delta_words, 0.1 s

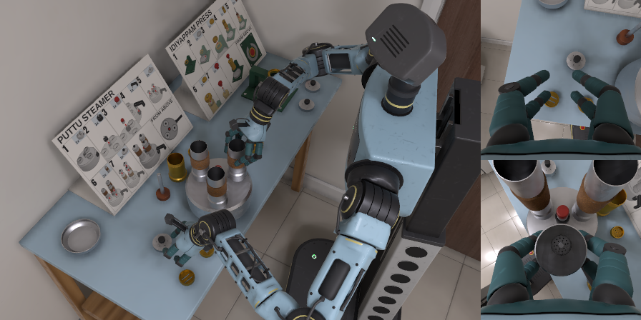R -9 1085 865, -43 86 -26, -53 0 85, 38, tips 19 -27 131, 19 28 131, -19 28 131, -19 -28 131. L -169 1142 606, -52 83 21, 37 0 93, 32, tips 19 24 131, 19 -24 131, -19 -24 131, -19 24 131. Base. Camera 2022, 0 79 62, 100 0 0

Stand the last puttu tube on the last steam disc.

R down 8 away 1 tipaway 0 close 15t500514496i500478494m500477493r500522493 L right 0 tipaway 0 open 1t500500500i500500500m500500500r500500500 B500500500
